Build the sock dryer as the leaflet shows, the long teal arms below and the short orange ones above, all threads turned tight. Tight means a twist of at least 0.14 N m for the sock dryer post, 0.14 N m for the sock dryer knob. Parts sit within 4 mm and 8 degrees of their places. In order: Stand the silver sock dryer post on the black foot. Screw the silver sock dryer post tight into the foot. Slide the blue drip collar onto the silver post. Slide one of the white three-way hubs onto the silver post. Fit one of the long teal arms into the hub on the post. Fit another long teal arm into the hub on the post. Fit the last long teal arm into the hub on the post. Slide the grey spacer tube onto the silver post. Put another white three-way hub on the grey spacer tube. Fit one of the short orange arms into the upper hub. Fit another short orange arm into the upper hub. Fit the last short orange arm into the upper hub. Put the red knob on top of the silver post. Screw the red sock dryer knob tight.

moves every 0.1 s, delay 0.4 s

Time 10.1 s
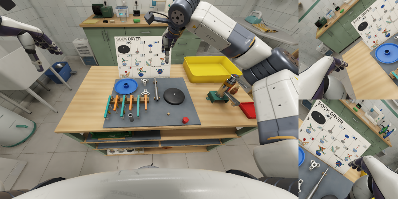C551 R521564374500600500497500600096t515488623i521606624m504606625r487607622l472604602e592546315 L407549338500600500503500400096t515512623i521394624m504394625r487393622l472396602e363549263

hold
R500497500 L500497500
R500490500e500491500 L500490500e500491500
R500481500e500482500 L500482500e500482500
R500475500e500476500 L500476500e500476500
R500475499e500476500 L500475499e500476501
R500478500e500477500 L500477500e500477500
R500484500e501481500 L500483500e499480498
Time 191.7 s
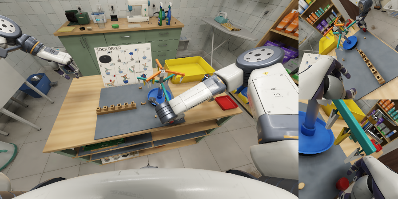C551 R534637322500600500575500566030t515516624i515578626m507544574r490541566l478539559e584548318 L405579350500600500402500480014t515474624i515433625m506457574r490459566l479461560e367553272

hold
Rt500505501i500495500
hold
Rt500505500i500495500
Rt500505500i500495500
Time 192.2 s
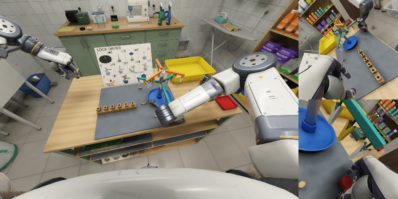C551 R534639322500600500575500566031t515515624i515578626m507544574r490541566l478539559e585550318 L405579350500600500402500480014t515474624i515433625m506457574r490459566l479461560e367553272

Rt500505500i500495500
Rt500504500i500494500
Rt500505500i500494500
Rt500505500i500494500
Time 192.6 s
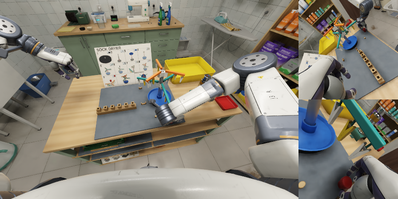C551 R534639322500600500575500566022t515521625i515573626m507544574r490541566l478539559e585550318 L405579350500600500402500480014t515474624i515433625m506457574r490459566l479461560e367553272

Rt500501500i500498500
Rt500506498i501492498m500500499r500500499
Rt501513496i502486495m500500497r500500497l501500498
Rt502518495i503482494
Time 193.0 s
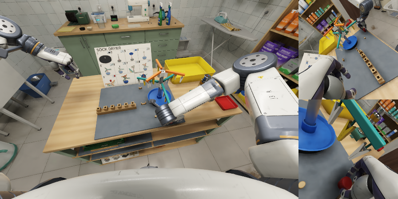C551 R534639322500600500575500566015t515525625i515567626m507544574r490541566l478539559e585550318 L405579350500600500402500480014t515474624i515433625m506457574r490459566l479461560e367553272

R500495500i502484495m500500497r500500497l501501497
R500485500t501518495i502484495m500500497r500500497
R503471502500498500500m500500497l501500497
R509457506500495500500m500500497r500500497l500500498e521467488
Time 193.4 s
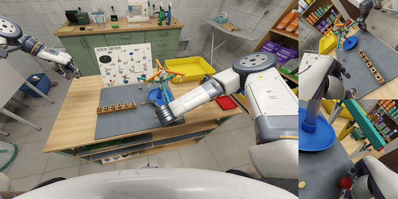C551 R534639322500600500575500566014t515525624i516565625m507544572r490541564l479539558e585550318 L405579350500600500402500480014t515474624i515433625m506457574r490459566l479461560e367553272

R514446510500491500500e531457480
R519437513500488500500t502518495m500500497r499500497l500500498e540454470
R521434514500487500500e546457462
R522434514500487500500m500500497r500501498l500501498e545465457
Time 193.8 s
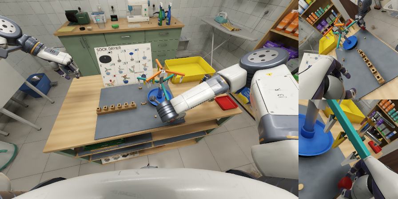C551 R536628323500600500573500568013t515526624i515565625m507544568r491540561l479539555e589543316 L405579350500600500402500480014t515474624i515433625m506457574r490459566l479461560e367553272

R521434515500486500500e542473454
R521433517500484500500m500501498r500501499l500501499e540481452
R519435519500479500500e536490454
R517439521500473500500r499501499l500501499e532499458
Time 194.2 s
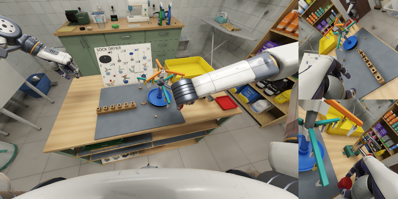C551 R544601328500600500560500580013t515526624i515565625m507544565r490540558l479540553e606525301 L405579350500600500402500480014t515474624i515433625m506457574r490459566l479461560e367553272

R513451522500468499500
R508466521500466499500
R501481520500465500500
R497492520501465500500
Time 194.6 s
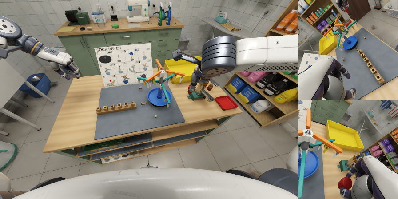C551 R552575336499600500535500594014t515526624i515565625m507545563r490542557l478541552e621521282 L405579350500600500402500480014t515474624i515433625m506457574r490459566l479461560e367553272

R495498519501465500500e505511498
R495500518500465500500e502508502
R494500517500465500500e499508507
R494501517501465500500e496509512
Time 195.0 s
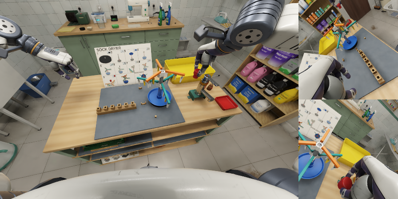C551 R553565344500600500486500599014t515526624i515565625m507545563r490542556l478542551e627526276 L405579350500600500402500480014t515474624i515433625m506457574r490459566l479461560e367553272

R494501518501465500500e493507516
R494501518500465500500e489505520
R494501518500465500500
R493500518500464500500
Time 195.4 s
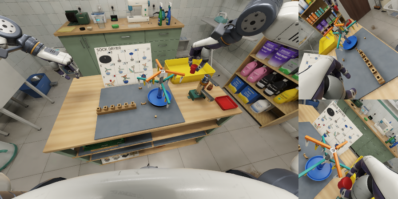C551 R551565351500600500441500581014t515526624i515565625m507545563r490542556l478542551e627529279 L405579350500600500402500480014t515474624i515433625m506457574r490459566l479461560e367553272

R493500518500464500500
R494501518501465500500
R492501517501465500500e469503532
R489500516500465500500e463501532
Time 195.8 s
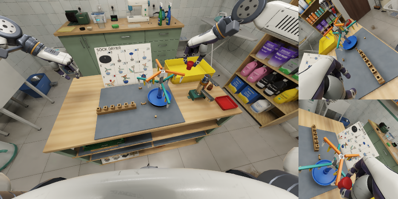C551 R548565359500600500410500543014t515526624i515565625m507545563r490542556l478542551e621531289 L405579350500600500402500480014t515474624i515433625m506457574r490459566l479461560e367553272

R479500513500465500500e455500535
R466500508500465500500e448500535
R453500503500466499500e441499533
R445500500500467499500e435497528
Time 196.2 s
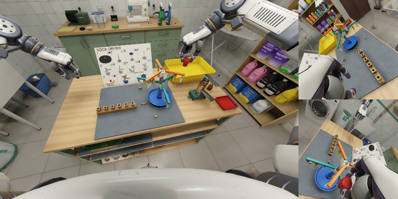C551 R545565366500600500400500495014t515526624i515565625m507545563r490542556l478542551e608533302 L405579350500600500402500480014t515474624i515433625m506457574r490459566l479461560e367553272

R450506498500473499500
R467514498501483500500
R486516499501492500500
R498510500
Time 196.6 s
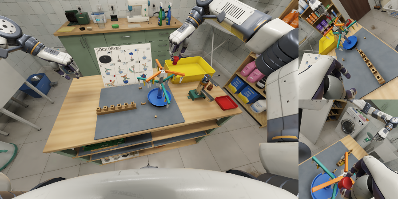C551 R528565368500600500414500449014t515526624i515565625m507545563r490542556l478542551e585533315 L405579350500600500402500480014t515474624i515433625m506457574r490459566l479461560e367553272

hold
hold
hold
hold
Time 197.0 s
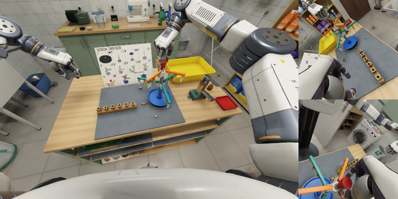C551 R519570367500600500424500435014t515526624i515565625m507545563r490542556l478542551e576535319 L405579350500600500402500480014t515474624i515433625m506457574r490459566l479461560e367553272

hold
hold
hold
hold
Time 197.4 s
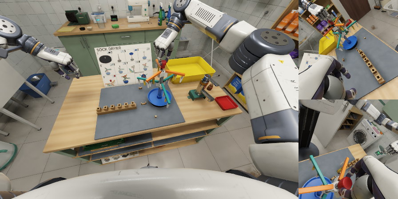C551 R519570368500600500424500435014t515526624i515565625m507545563r490542556l478542551e576535319 L405579350500600500402500480014t515474624i515433625m506457574r490459566l479461560e367553272

R500500500
R500502500
R500504499
R500506499499500500500
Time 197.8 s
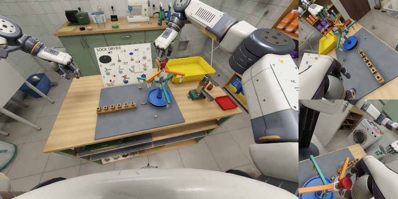C551 R519570368500600500424500435014t515526624i515565625m507545563r490542556l478542551e576535319 L405579350500600500402500480014t515474624i515433625m506457574r490459566l479461560e367553272

R500506499
R499506499
R500506500
R500506500
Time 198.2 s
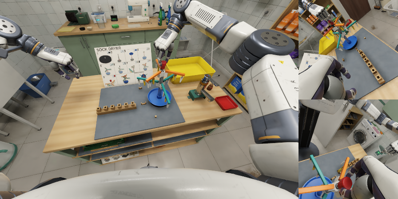C551 R519571367500600500424500435014t515526624i515565625m507545563r490542556l478542551e576536319 L405579350500600500402500480014t515474624i515433625m506457574r490459566l479461560e367553272

R500506500
R500506500
hold
R500500500
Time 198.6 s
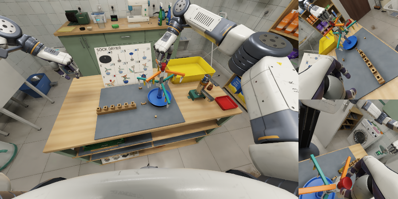C551 R519574367500600500424500435014t515526624i515565625m507545563r490542556l478542551e577537319 L405579350500600500402500480014t515474624i515433625m506457574r490459566l479461560e367553272

hold
hold
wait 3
R500500500500502500500
R500500500500511500500
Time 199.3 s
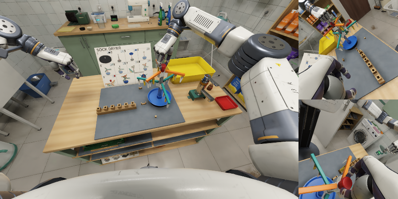C551 R519575367500600500424500435014t515526624i515565625m507545563r490542556l478542551e577538319 L405579350500600500402500480014t515474624i515433625m506457574r490459566l479461560e367553272

R500500500500522500500
R500500501500536500500
R500500501500548500500e546492480
R500500501501554500500
R500500501501555501500e539479474
R500500501501551501500
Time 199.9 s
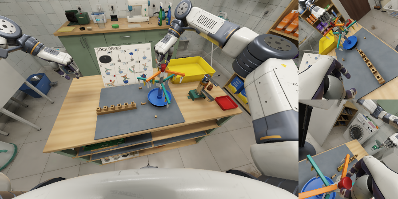C551 R519575367501600500412500453014t515526624i515565625m507545563r490542556l478542551e586538316 L405579350500600500402500480014t515474624i515433625m506457574r490459566l479461560e367553272

R500500501500548501500e515467479
R500500501500546501500
R500500501500545501500e495459485
R500500501500544500500
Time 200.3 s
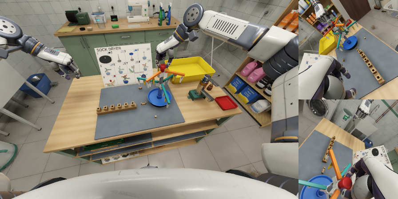C551 R519575368501600500403501525014t515526624i515565625m507545563r490542556l478542551e601531307 L405579350500600500402500480014t515474624i515433625m506457574r490459566l479461560e367553273

R500500501500544500500
R500501501500546500500
R501501501500549500500e462469500
R501501501500552500500
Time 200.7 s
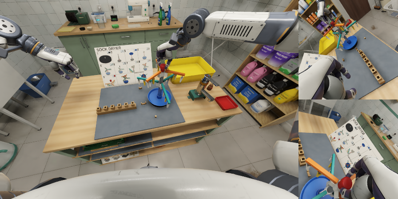C551 R519575368500600499437500578014t515526624i515565625m507545563r490542556l478542551e600515301 L405579350500600500402500480014t515474624i515433625m506457574r490459566l479461560e367553272

R501500501500554500500e448479507
R501500501500555500500
R501500501500555500500e454505517
R501501500500555500500e464524525
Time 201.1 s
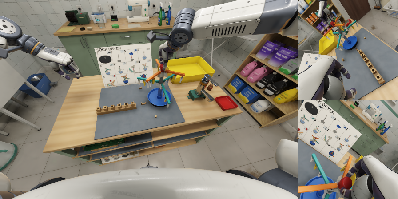C551 R519575368499600500498500600014t515526624i515565625m507545563r490542556l478542551e586503301 L405579350500600500402500480014t515474624i515433625m506457574r490459566l479461560e367553272

R501501500499555500500
R502501500499555500500
R501501499499547500500
R500501499500536500500
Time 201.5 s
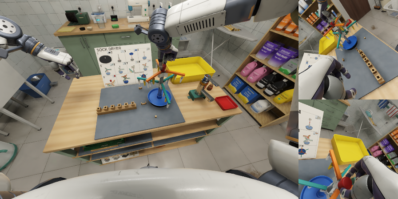C551 R519575368499600501569500572014t515526624i515565625m507545563r490542556l478542551e568504307 L405579350500600500402500480014t515474624i515433625m506457574r490459566l479461560e368553273

R501501500500522500500
R501500500499510500500
hold
hold
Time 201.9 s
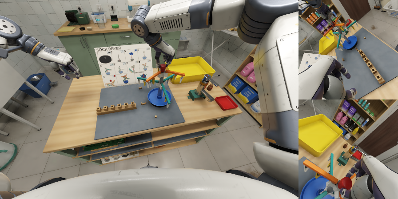C551 R520575368500600501599500511014t515526624i515565625m507545563r490542556l478542551e556512313 L405579350500600500402500480014t515474624i515433625m506457574r490459566l479461560e368553272

hold
Rt501512497i501490497
Rt500503500i500498500
Rt500499500i500502500
